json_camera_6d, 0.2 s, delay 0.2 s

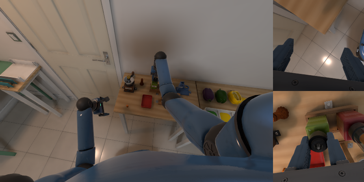R 156 -98 924, 0 55 83, 99 12 -8, 34. L -220 115 802, 24 20 95, 24 93 -26, 94. Base. Camera 864, 0 -56 -83
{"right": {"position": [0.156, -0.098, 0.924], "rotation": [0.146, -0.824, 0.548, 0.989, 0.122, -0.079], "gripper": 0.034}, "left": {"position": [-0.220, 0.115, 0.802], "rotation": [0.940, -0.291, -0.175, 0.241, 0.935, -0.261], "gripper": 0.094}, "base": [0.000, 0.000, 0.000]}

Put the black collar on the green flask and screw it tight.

{"right": {"position": [0.156, -0.095, 0.927], "rotation": [0.189, -0.818, 0.543, 0.982, 0.158, -0.103], "gripper": 0.026}, "left": {"position": [-0.220, 0.115, 0.802], "rotation": [0.940, -0.291, -0.175, 0.241, 0.935, -0.260], "gripper": 0.094}, "base": [0.000, 0.000, 0.000]}
